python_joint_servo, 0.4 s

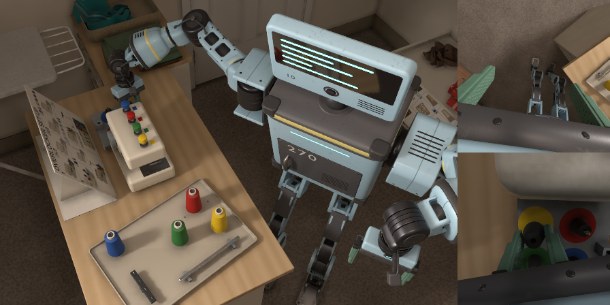R joints 104 124 -111 79 -71 73 58, 65 -729 109, 7 20 -98, 95 -32 0, 30. L joints -6 136 42 115 -49 79 -128, 388 254 406, 1 -1 -100, 7 -100 1, 110. Torso joints 469. Base. Camera 961 176 1430, -54 -30 -79, -50 87 1
right.servo_j([1.808, 2.161, -1.930, 1.380, -1.232, 1.269, 1.006])
right.gripper.move(0.030)
left.servo_j([-0.105, 2.376, 0.727, 2.013, -0.857, 1.377, -2.238])
left.gripper.move(0.110)
torso.move(0.469)
base.move(0.000, 0.000, 0.000)

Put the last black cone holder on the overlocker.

right.servo_j([1.818, 2.151, -1.957, 1.367, -1.227, 1.251, 0.998])
right.gripper.move(0.025)
